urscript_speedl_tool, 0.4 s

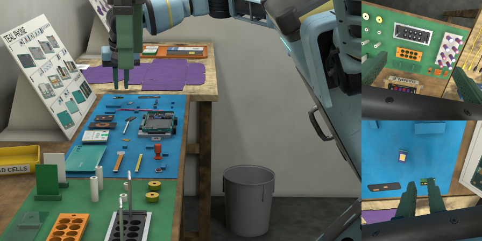R -184 425 1757, -4 96 26, -99 0 -17, 19. L -72 155 841, 0 100 0, -4 0 -100, 110. Base. Camera 477, 0 29 96, 100 0 0

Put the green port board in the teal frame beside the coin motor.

speedl(in_tool([-0.066, 0.036, 0.071, 0.14, -0.09, 0.43]), a=5) # right
rq_move(211) # right
speedl(in_tool([0.000, 0.000, 0.000, 0.00, 0.00, 0.00]), a=5) # left
rq_move(0) # left
set_base([0.000, 0.000, 0.000])
